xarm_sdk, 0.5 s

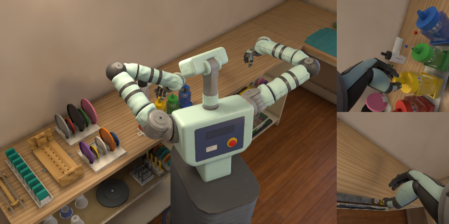R 484 -459 202, 1 0 -100, 99 -13 1, 30, tips 13 18 104, 20 61 105, 6 61 105. L 413 101 171, 3 32 -95, -100 -3 -4, 12, tips 13 -26 105, 21 -50 105, 6 -52 105. Base. Camera -902 561 1361, 68 -26 -68, -36 -93 0
right.set_servo_cartesian([483.9, -458.7, 201.9, 179.7, -0.1, 82.4])
right.set_gripper_position(320)
right.move_thumb(13.1, 17.9, 104.4)
right.move_index(19.8, 61.0, 105.1)
right.move_middle(5.7, 60.6, 105.4)
left.set_servo_cartesian([413.5, 100.8, 171.3, -177.8, 18.5, -87.5])
left.set_gripper_position(125)
left.move_thumb(12.9, -26.5, 104.7)
left.move_index(20.5, -50.3, 105.5)
left.move_middle(5.5, -51.5, 104.9)
base.move(0.0, 0.0, 0.0)

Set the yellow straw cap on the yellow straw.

right.set_servo_cartesian([484.2, -458.7, 201.9, 179.7, 0.0, 82.4])
right.set_gripper_position(318)
right.move_thumb(13.0, 18.1, 104.4)
right.move_index(19.6, 61.0, 105.0)
right.move_middle(5.7, 61.5, 105.5)
left.set_servo_cartesian([413.7, 100.5, 170.0, -177.8, 18.4, -87.5])
left.set_gripper_position(276)
left.move_thumb(12.7, -19.1, 104.8)
left.move_index(20.6, -58.2, 105.5)
left.move_middle(5.5, -59.4, 104.9)
